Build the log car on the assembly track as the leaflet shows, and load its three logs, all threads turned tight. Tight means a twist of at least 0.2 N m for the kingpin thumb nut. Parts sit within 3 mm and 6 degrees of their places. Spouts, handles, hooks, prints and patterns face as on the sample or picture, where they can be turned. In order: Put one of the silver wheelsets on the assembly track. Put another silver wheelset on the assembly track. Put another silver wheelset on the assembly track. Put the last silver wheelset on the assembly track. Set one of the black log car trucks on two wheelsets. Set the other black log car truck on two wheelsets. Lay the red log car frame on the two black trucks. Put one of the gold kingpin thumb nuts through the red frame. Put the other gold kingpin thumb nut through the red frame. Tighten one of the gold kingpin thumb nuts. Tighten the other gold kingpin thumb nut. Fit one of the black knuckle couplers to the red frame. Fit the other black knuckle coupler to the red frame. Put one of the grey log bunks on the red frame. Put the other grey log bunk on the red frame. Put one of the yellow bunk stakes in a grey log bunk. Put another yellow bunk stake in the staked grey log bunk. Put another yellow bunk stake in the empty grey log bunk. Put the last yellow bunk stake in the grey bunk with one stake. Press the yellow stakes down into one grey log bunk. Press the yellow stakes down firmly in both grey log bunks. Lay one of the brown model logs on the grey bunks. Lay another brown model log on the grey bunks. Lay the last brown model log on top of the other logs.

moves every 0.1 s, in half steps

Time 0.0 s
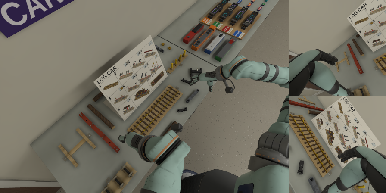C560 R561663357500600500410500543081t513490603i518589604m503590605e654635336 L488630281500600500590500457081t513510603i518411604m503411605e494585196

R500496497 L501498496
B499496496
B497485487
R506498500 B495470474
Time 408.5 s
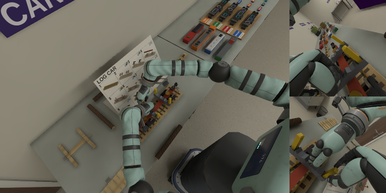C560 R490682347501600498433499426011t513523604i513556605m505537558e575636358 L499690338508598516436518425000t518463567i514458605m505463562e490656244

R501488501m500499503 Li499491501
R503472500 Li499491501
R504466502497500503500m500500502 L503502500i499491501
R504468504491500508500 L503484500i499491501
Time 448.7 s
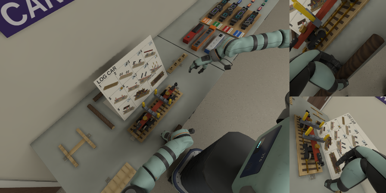C560 R560669385483599500401483502025t513513604i512566606m506536562e663618383 L523710303519597484574475438021t513477604i520444605m505444605e484644240

Li499509498
hold
hold
L500476497
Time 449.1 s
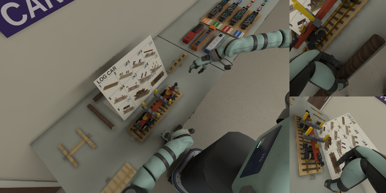C560 R560669385483599500401483502025t513513604i512566606m506536562e663618383 L523710303519597484574475438021t513477604i520444605m505444605e484644240

L499454499
L500434503
L498420507
L496416520e497448514
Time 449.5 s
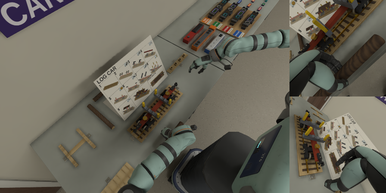C560 R560669385483599500401483502025t513513604i512566606m506536562e663618383 L522697304519597484574475438021t512477604i520444605m505444605e483634241

L493416534501500501500
L488418552503500503500
L484422569503502503500
L482432578503502503500
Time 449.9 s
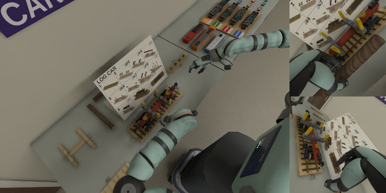C560 R560669385483599500401483502025t513513604i512566606m506536562e663618383 L520679315517597485574477437021t512477604i520444605m505444605e484623248

L480444585504500504500
L479460592504500504500
L477476591504502504500
L481494574
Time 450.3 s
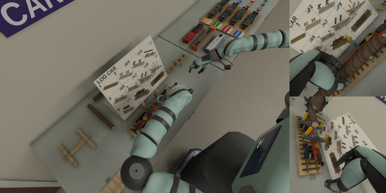C560 R560669386483599500401483502025t513513604i512566606m506536562e663618383 L515671336515598486575480436021t512477604i520444605m505444605e490620260

L486512553504500502500
L492526529
L497532508
L499522499
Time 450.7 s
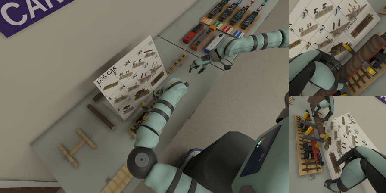C560 R560669386483599500401483502025t513513604i512566606m506536562e663618383 L513676344514598488575481436021t512477604i520444605m505444605e492625266

L500506497501500501500
hold
hold
L500500497501500501500
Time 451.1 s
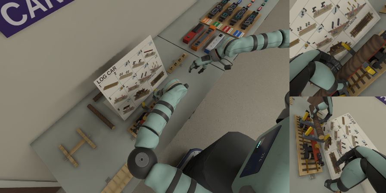C560 R560669385483599500401483502025t513513604i512566606m506536562e663618383 L513677344514598488575482436021t512477604i520444605m505444605e493625266

L502504496
L502514496501500501500e501520501
L500524497
L500532497
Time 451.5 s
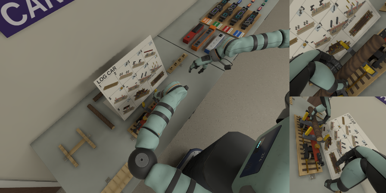C560 R560669385483599500401483502025t513513604i512566606m506536562e663618383 L513680344513599489575483436021t512477604i520444605m505444605e493628266

L500534497
L500528497
L502522496
L502510496
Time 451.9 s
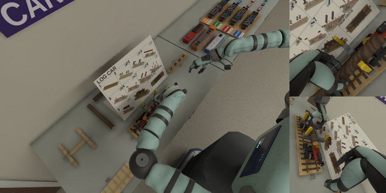C560 R560669386483599500401483502025t513513604i512566606m506536562e663618383 L513688344513599489575483436021t512477604i520444605m505444605e493633266

hold
hold
Lt501487497i499507498m500506498
Lt500496499i500502499m500502499
Lt500501500i500499500m500499500
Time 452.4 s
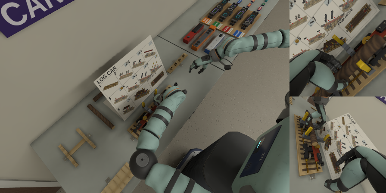C560 R560669386483599500401483502025t513513604i512566606m506536562e663618383 L513688344513599489575483436022t512478604i520444605m505443605e493633266

Lt500501500i500498500
Lt500501500i500498500m500498500
Lt500502500i500498500m500498500
Lt500503500i500497500m500497500
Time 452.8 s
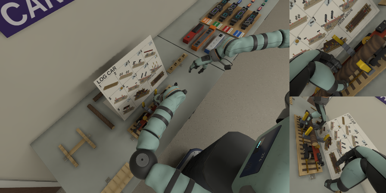C560 R560669385483599500401483502025t513513604i512566606m506536562e663618383 L513688344513599489575483436025t512480604i520441605m505441605e493633266

hold
hold
hold
L500494497t501503500i500498500m500497500
L499478499t501504500i500497500m500496500
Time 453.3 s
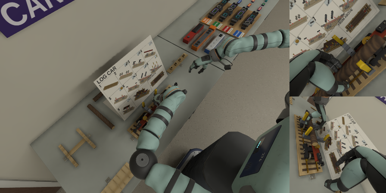C560 R560669385483599500401483502025t513513604i512566606m506536562e663618383 L513688344513599489575483436031t512482604i520439605m505439605e493633266

L497456497m500497500
L495434494t500502500
L488420490500502500500
L474426472503516500500
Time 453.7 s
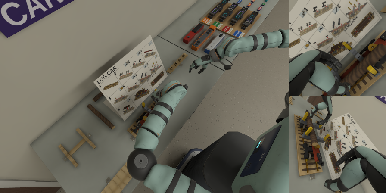C560 R560669386483599500401483502025t513513604i512566606m506536562e663618383 L511675343512599489575483435037t513486604i520436605m505435605e492625264

L461442449506530500500
L448458428507538502500
L440470419506544503500
L437476416506546503500
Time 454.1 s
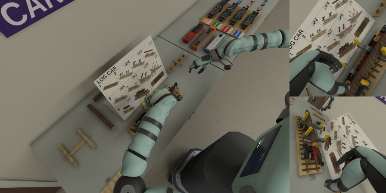C560 R560669385483599500401483502025t513513604i512566606m506536562e663618383 L501665330508599491554488417037t513486604i520436605m505435605e483624244

L437476416507546502500
L440476417506544500500
L440476417504544502500e502512401
L437476416507546502500
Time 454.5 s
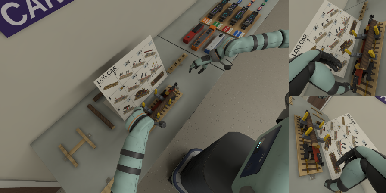C560 R560669385483599500401483502025t513513604i512566606m506536562e663618383 L487660312504600494523493403037t513486604i520436605m505435605e481627219

L437478416507544502500
L441480421506542503500
L447480430506540503500
L460484447504530502500
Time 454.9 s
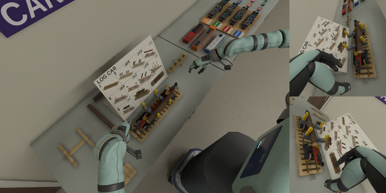C560 R560669385483599500401483502025t513513604i512566606m506536562e663618383 L474656295501600499490499400037t513486604i520436605m505435605e484627203

L475488463501520501500
L488492481
hold
L501498499500502500500
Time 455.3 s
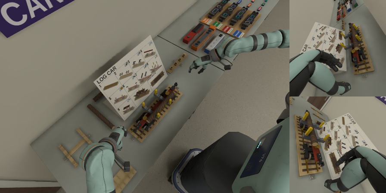C560 R560669385483599500401483502025t513513604i512566606m506536562e663618383 L470655290500600500482500402037t513486604i520436605m505435605e485626200

hold
hold
B500501499
B500507493
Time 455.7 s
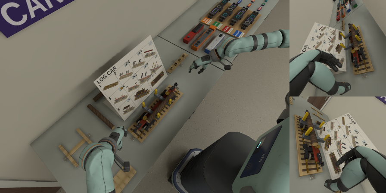C560 R560669385483599500401483502025t513513604i512566606m506536562e663618383 L470655290500600500481500402037t513486604i520436605m505435605e485627200

B501518481
B502530467
B503542455
L491500489 B504551446
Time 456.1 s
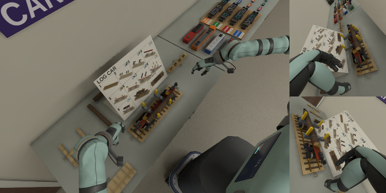C560 R564669381483599501402483511025t513513604i512566606m506536562e665618369 L465654295500600500472500404037t513486604i520436605m505435605e471627203

B505557439
B506561434
L503498502 B506562432
B506560434
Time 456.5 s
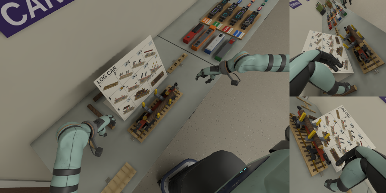C560 R568669369484599505406483530025t513513604i512566606m506536562e665618338 L454655304500600500453500412037t513486604i520436605m505435605e443627214

B505556440
B504549448
B503540457
B502528470
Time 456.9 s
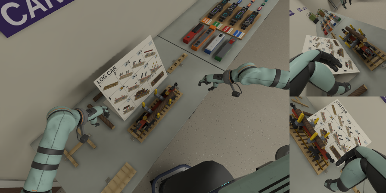C560 R569669359485599508412483545025t513513604i512566606m506536562e661618313 L446655314501600500439500420037t513486604i520436605m505435605e421627227

B501515483
hold
hold
hold
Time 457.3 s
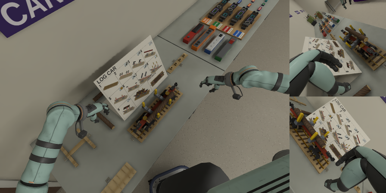C560 R571669358485599508414483548025t513513604i512566606m506536562e660618308 L446655317500600500437500422037t513486604i520436605m505435605e417626230

hold
hold
hold
hold
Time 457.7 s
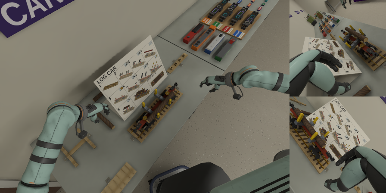C560 R570669358485599508414483547025t513513604i512566606m506536562e660618308 L446655316500600500437500422037t513486604i520436605m505435605e417627230

hold
hold
R503502499 L503500499
R501514498e499524504 L501514498e499520504
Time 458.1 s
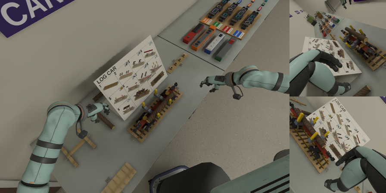C560 R570669358485599508414483548025t513513604i512566606m506536562e660618308 L446655316500600500437500422037t513486604i520436605m505435605e417627230

R498528499e500546506 L498530499e495536507
R498544499498500499500e501558509 L498544499498500499500e495548509
R500552500e501558509 L500552500e494550506
R500550500e502554507 L500550500e494548504
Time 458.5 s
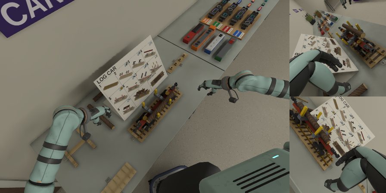C560 R570680359485599507414484548025t513513604i512566606m506536562e660629310 L446665317500600499437499422037t513486604i520436605m505435605e416636231

R501540496e502546507 L501540496e494542504
R501534496e502542505 L501534496e494540504
R501532496e500540506 L501532496e494538506
R501536498e500542506 L501536498e494540504
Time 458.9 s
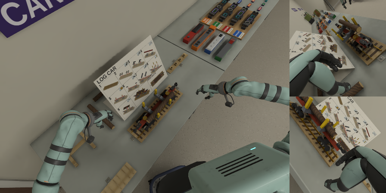C560 R570689358485599507414484548025t513513604i512566606m506536562e661638310 L446675317500600499437499422037t513486604i520436605m505435605e415645231

R501530498e501536504 L501530498e494536504
R501522496e501532503 L501522496e494530504
R501514496502500501500e501528503 L502514494e494528504
R501500496e499516502 L502500494502500501500
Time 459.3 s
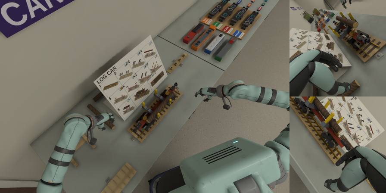C560 R570695358485599508414483548025t513513604i512566606m506536562e661645311 L446681317500600499437499422037t513486604i520436605m505435605e414652231

L501494496
hold
hold
hold
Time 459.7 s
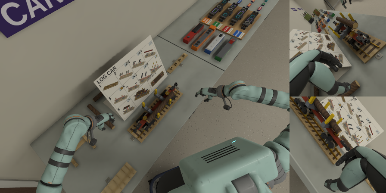C560 R570694358485599508414483547025t513513604i512566606m506536562e662645310 L446680316500600500437500422037t513486604i520436605m505435605e414651230

E500497
E505480
E511457
E516441
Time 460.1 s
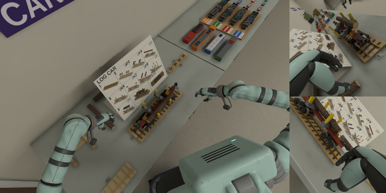C560 R570694358485599508414483548025t513513604i512566606m506536562e662645310 L446680316500600500437500422037t513486604i520436605m505435605e414652230

E515444
hold
hold
hold
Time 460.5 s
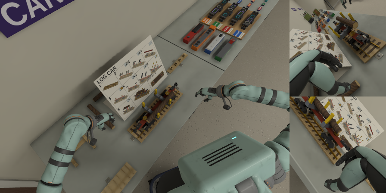C560 R570694358485599508414483548025t513513604i512566606m506536562e662645310 L446680316500600500437500422037t513486604i520436605m505435605e414652230

hold
hold
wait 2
L490502509
L475506522
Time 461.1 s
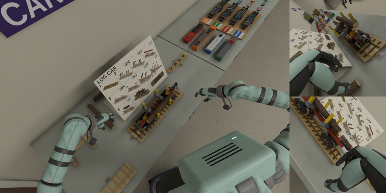C560 R570694358485599508414483548025t513513604i512566606m506536562e662645310 L445681317500600500437500422037t513486604i520436605m505435605e414652231

L460510537500502500500
L448514549
L442518558502502501500
L441524559502502501500
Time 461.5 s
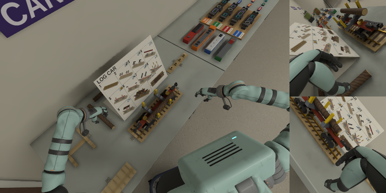C560 R570695358485599508414483548025t513513604i512566606m506536562e662645310 L434684328501600500436500423037t513486604i520436605m505435605e415658241

L450534554502502501500
L462540547501502503500
L474534534501502503500
L485524520
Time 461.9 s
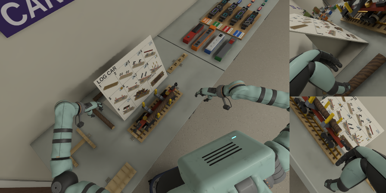C560 R570695358485599508414483548025t513513604i512566606m506536562e662645310 L425692339501600499434500424037t513486604i520436605m505435605e418663252

L494512508
hold
hold
hold
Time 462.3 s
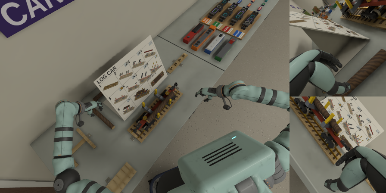C560 R570694358485599508414483548025t513513604i512566606m506536562e662645310 L424694340500600500435500424037t513486604i520436605m505435605e419664254

L503516499
L502536501
L502550501
L502558501t500498500i500502500m500502500
